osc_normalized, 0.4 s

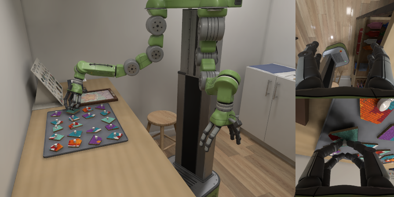R 600 -408 44, 48 13 -87, -27 96 0, 8, tips 18 -12 147, 18 12 147, -18 8 144, -18 -7 144. L 336 464 97, 0 0 -100, 93 -36 0, 126, tips 18 74 147, 18 -74 147, -18 -74 147, -18 74 147. Base. Camera 1063 881 601, -60 -71 -37, -76 65 -1

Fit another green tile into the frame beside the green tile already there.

[-0.005, -0.002, 0.150, 0.000, 0.000, 0.000, 1.00, 0.000, 0.000, 0.000, 0.000, 0.000, 0.000, 0.000, 0.000, 0.000, 0.000, 0.000, 0.000, 0.000, 0.000, 0.000, 0.000, 0.000, 0.000, -1.00, 0.000, 0.000, 0.000, 0.000, 0.000, 0.000, 0.000, 0.000, 0.000, 0.000, 0.000, 0.000, 0.000, 0.000, 0.000]
